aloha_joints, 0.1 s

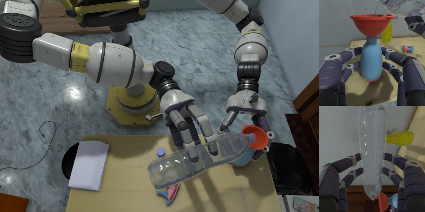R joints 100 -12 -117 82 7 -76 -63, 886 287 246, 97 24 0, 0 -1 -100, 69, tips 29 -45 234, 29 50 234, -29 48 234, -29 -44 233. L joints 8 52 -10 115 -141 30 -74, 835 477 80, 92 -30 -26, -31 -95 0, 54, tips 30 38 235, 29 -41 235, -29 -53 234, -29 50 234. Torso joints 475. Camera 1065 184 843, -53 0 -85, 10 99 -7
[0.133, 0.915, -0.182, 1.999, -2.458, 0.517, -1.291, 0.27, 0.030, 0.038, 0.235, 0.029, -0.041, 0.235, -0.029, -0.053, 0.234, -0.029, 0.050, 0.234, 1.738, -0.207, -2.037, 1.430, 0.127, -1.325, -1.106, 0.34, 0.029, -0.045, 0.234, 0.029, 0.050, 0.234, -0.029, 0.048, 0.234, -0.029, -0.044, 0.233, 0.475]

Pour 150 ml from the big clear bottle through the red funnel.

[0.133, 0.915, -0.181, 1.999, -2.458, 0.517, -1.290, 0.20, 0.030, 0.033, 0.233, 0.029, -0.036, 0.234, -0.029, -0.047, 0.234, -0.029, 0.046, 0.234, 1.739, -0.207, -2.037, 1.431, 0.127, -1.326, -1.107, 0.27, 0.029, -0.032, 0.231, 0.029, 0.026, 0.229, -0.029, 0.025, 0.229, -0.029, -0.024, 0.228, 0.476]
